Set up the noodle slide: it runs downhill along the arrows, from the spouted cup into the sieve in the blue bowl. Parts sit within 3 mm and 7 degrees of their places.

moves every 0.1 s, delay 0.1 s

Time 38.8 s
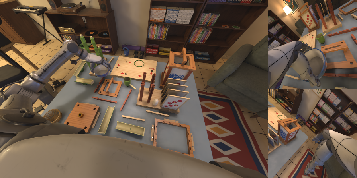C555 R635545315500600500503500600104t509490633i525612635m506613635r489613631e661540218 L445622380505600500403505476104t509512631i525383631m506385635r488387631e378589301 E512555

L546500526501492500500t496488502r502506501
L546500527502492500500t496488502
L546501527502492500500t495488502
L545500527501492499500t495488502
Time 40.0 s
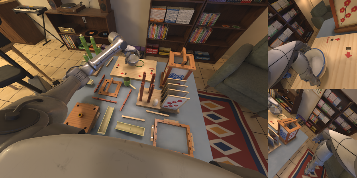C555 R635546315500600500503500600104t509490633i525612635m506613635r489613631e661540217 L504624416504600502419505442104t509510632i525382631m507384634r489386631e428594335 E512555

L531510518501494500500t495491501r501507502
L517516509t495491501i498508502
L505516502t495490501r501508502
L499510499502500500500t495490501
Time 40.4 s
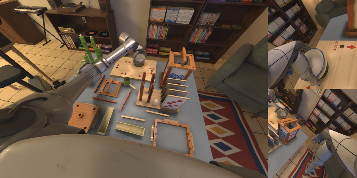C555 R634546315500600500503500600104t509490633i525612635m506613635r489613631e661540217 L517627424504600502424505436104t509510632i525382631m507384634r489386631e443592338 E512555

Lt495490501i499507502
L499499499t494490500
Lt494490500
Lt494491501
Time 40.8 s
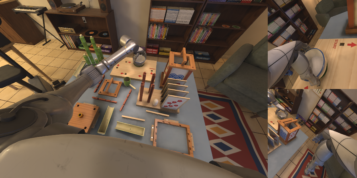C555 R634545315500600500503500600104t509490633i525612635m506613635r489613631e661540217 L518631425504600504424506435104t509510632i525382631m507384634r489386631e444594338 E512555

Lt494491501
L498498499t494490501
Lt494488501m500507501r501505501
L498498499t494489501
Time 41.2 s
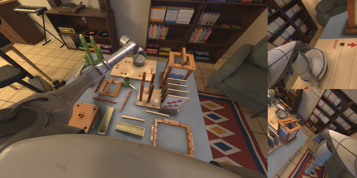C555 R634546315500600500503500600104t509490633i525612635m506613635r489613631e661540217 L517631425504600504424506436104t509512631i525383631m507385635r489387632e444594338 E512555

Lt494489501
Lt494490501r501506501
Lt494490501
L500500499t494489501
L500502500501500500500t494489501
L500503500t494489501
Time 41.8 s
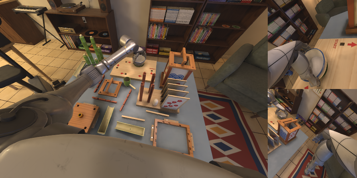C555 R635546315500600500503500600104t509490633i525612635m506613635r489613631e661540217 L517631425504600504424506436104t509511631i525383631m507385635r489387631e444594338 E512555

L500504499t494489501
L499504499t493489501i499506502
L499503499t493489501r502506501
L499501499t493489501
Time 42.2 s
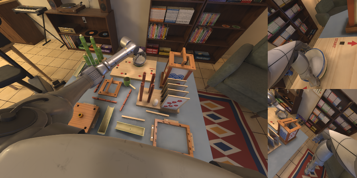C555 R634546315500600500503500600104t509490633i525612635m506613635r489613631e661540217 L518634425504600505424506436104t509511631i525383631m507385635r489387631e444595337 E512555

Lt493489501
Lt493489501
Lt493489501
L498501499t494491501i499505502m500506501r501505501
Lt498496501i500502501m500503501r500502501
Lt500501500i500500499m500499500r500499500
L499501499i500500499
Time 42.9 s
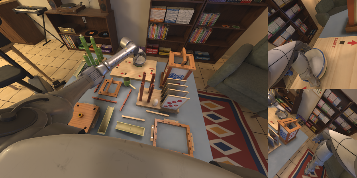C555 R634546315500600500503500600104t509490633i525612635m506613635r489613631e661540218 L518634425504600505424506436104t509512631i526382631m507384635r489386631e444595337 E512555

Lt500500499i500499499m500499499r500499499
Lt500501499m500499499
Lt500502498i500497499m500498498r500498498
Lt499507497i499493496m500494496r500493496
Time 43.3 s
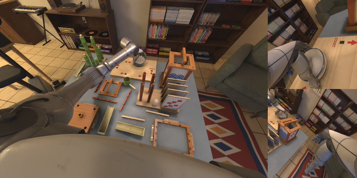C555 R634546315500600500503500600104t509490633i525612635m506613635r489613631e661540218 L518635425504600505424506436104t509513630i526381630m507382634r489385630e444595337 E512555

Lt498512496i499489492m500490492r500487491
Lt498514495i499487490m499488490r500485489
Lt499510495m499490492
Li500495497r500494496
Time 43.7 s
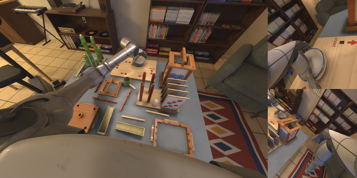C555 R634546315500600500503500600104t509490633i525612635m506613635r489613631e661540218 L518634425504600505424506436104t507526626i525368621m507371624r489371620e444595337 E512555

Li500499500
Li500501502
Li500502502
hold
Lt500501498
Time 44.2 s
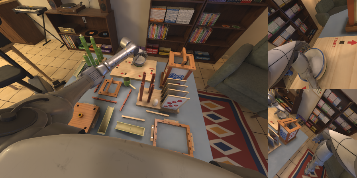C555 R634546315500600500503500600104t509490633i525612635m506613635r489613631e661540218 L518634425504600505424506436104t506530623i525367621m506367622r489367618e444595337 E512555

L499495499t500501499
L499489499
L499483499
L499480499
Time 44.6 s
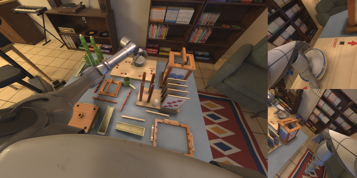C555 R634546315500600500503500600104t509490633i525612635m506613635r489613631e661540218 L518633425504600505424506436104t506531622i525367621m506367622r489367618e444595337 E512555

L499481499
L499484499
L499489499
hold
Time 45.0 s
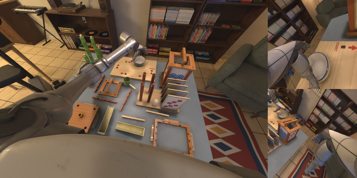C555 R634546315500600500503500600104t509490633i525612635m506613635r489613631e661540218 L518625425504600505424506436104t506531622i525367621m506367622r489367618e443592339 E512555

hold
hold
L490498491500502500500t500498503i500504503m500503503r500503502
L479497481500505500500t501493504i500507505m500506505r500507505
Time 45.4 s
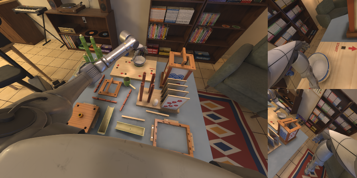C555 R634546315500600500503500600104t509490633i525612635m506613635r489613631e661540218 L517624424504600505423506436104t506531622i525367621m506367622r489367618e443591339 E512555

L468497473499508500500t501490505i500510507m500509507r500510507
L462497467499510500500t501489504i500511507m500511507r500511508
L459498464499511500500i500511507m500511507r500511507
L459499463498511500500i500504503m500505503r500504503
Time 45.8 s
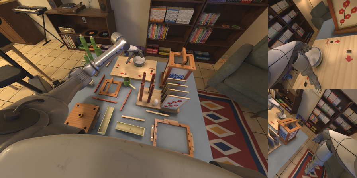C555 R634545315500600500503500600104t509490633i525612635m506613635r489613631e661540218 L504623412504600504416506446104t508520628i525379630m506378630r489378626e428595334 E512555

L459499463497511500500i500504503m500505503r500504503
L459499464498511500500t500497501i500503502
L458499464498511500500i500502501m500501501r500503501
L459499463498511500500t500497501i500505502m500503501
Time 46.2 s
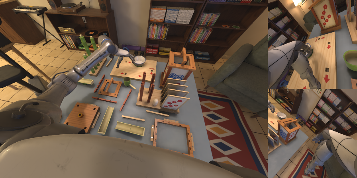C555 R635546315499600500503500600104t509490633i525612635m506613635r489613631e661540218 L487623397505600502408505460104t508516630i525384633m506384634r489384630e409597325 E512555

L459499463498511501500t500500501i500501500m500501500
L459499464498511501500t500498501
L459499464498511500500t500495501i500502500m500501500
L459499463498511500500t500498501i500499500m500499500
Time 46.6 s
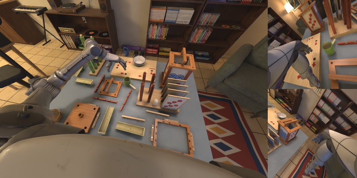C555 R635546315499600500503500600104t509490633i525612635m506613635r489613631e661540218 L470622381504600501403504475104t508514631i525386634m506386634r489385630e392595313 E512555

L459499463498511501500t500498501i501500500m501500500
L459499464498511501500t500494501i500502500m500501500
L459499464498511501500t500501500i500499500m500500501e473488470
L459499463498511500500t500502499m500499500
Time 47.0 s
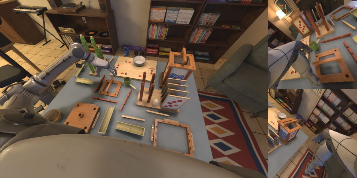C555 R635545315500600500503500600104t509490633i525612635m506613635r489613631e661540218 L453622365503600499400503491104t509508633i525388634m507386634r489385630e377590300 E512555

L459499463498511501500m500499500
L459499463498511501500t500501500
L460499463498511501500
L460499464498511501500
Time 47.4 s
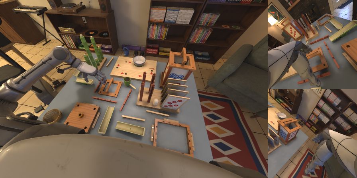C555 R635545315500600500503500600104t509490633i525612635m506613635r489613631e661540218 L438622351503600497400503505104t509512632i525385634m507385634r489385630e366583285 E512555

L460499463498511501500
L460499463498511501500
L459499463498511501500
L460499463498511501500
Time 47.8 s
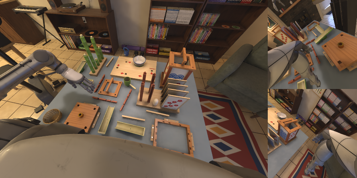C555 R635545315500600500503500600104t509490633i525612635m506613635r489613631e661540218 L421622336501600496402502521104t508512632i525385634m507385634r489385630e358575270 E512555

L460499463499511502500
L460499463499511502500
L460499463498511502500
L460499463498511502500
